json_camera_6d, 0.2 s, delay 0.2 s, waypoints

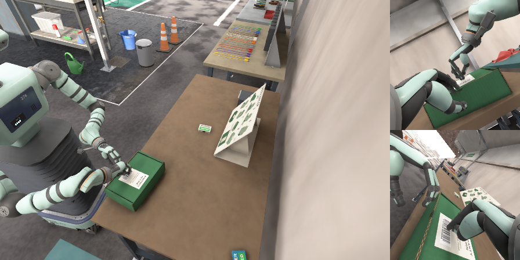R -312 194 910, 17 50 85, 65 -71 28, 0, tips 8 40 98, 16 32 102, 4 44 106. L -384 165 959, 41 90 16, -79 26 56, 29, tips 13 -18 105, 18 -60 105, 3 -60 105. Base. Camera 1695, 4 -69 -72
{"right": {"position": [-0.312, 0.194, 0.910], "rotation": [-0.742, -0.499, 0.447, 0.647, -0.708, 0.284], "gripper": 0.000, "thumb": [0.008, 0.040, 0.098], "index": [0.016, 0.032, 0.102], "middle": [0.004, 0.044, 0.106]}, "left": {"position": [-0.384, 0.165, 0.959], "rotation": [-0.458, 0.353, -0.816, -0.789, 0.262, 0.556], "gripper": 0.029, "thumb": [0.013, -0.018, 0.105], "index": [0.018, -0.060, 0.105], "middle": [0.003, -0.060, 0.105]}, "base": [0.000, 0.000, 0.000]}

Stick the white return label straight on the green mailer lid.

{"right": {"position": [-0.314, 0.202, 0.921], "rotation": [-0.744, -0.501, 0.442, 0.646, -0.708, 0.284], "gripper": 0.000, "thumb": [0.009, 0.034, 0.100], "index": [0.020, 0.040, 0.106], "middle": [0.003, 0.041, 0.105]}, "left": {"position": [-0.383, 0.180, 0.980], "rotation": [-0.458, 0.352, -0.816, -0.790, 0.260, 0.555], "gripper": 0.029, "thumb": [0.013, -0.018, 0.105], "index": [0.018, -0.060, 0.105], "middle": [0.003, -0.060, 0.105]}, "base": [0.000, 0.000, 0.000]}
